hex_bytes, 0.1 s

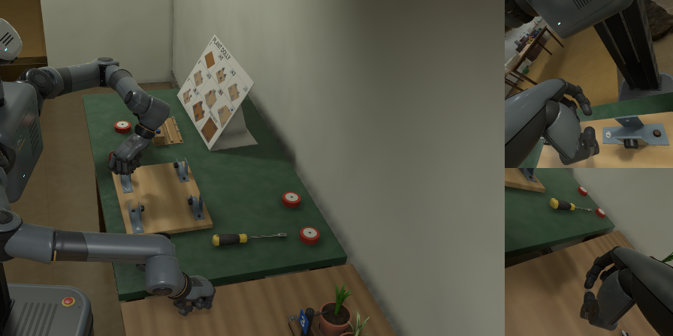R -38 1155 996, 1 100 0, 75 -1 66, 0, tips 17 34 108, 25 54 109, 6 45 64, -14 42 57. L -291 1129 1506, 1 100 0, 69 0 73, 8, tips 17 -29 108, 25 -64 109, 6 -43 74, -13 -40 67. Base. Camera 2022, 5 58 81, 100 -9 0

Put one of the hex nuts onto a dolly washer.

8068017B0800800800FFF8008008008008008008008008008008008007FE8007B3800800800EA9800800800800800800800800800800800800800800800
